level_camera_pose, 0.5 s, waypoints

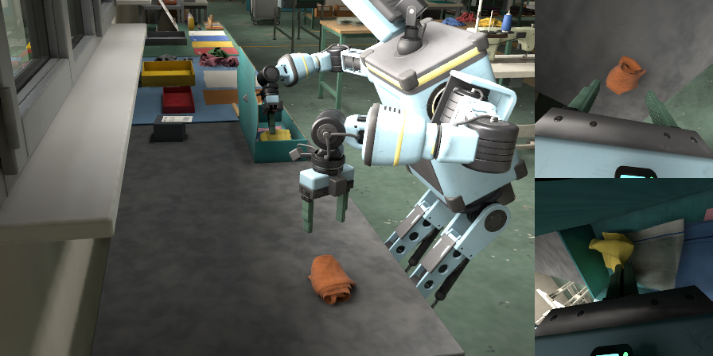R 29 636 1912, 9 87 -49, -15 50 85, 3. L 133 550 1047, 0 100 -1, 83 0 56, 80. Base. Camera 710, 1 40 92, 100 -2 0
R507659728509587451485550585003 L533637512500600499583500556080 B500500500

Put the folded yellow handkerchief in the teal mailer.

R506663735509582443486558580000
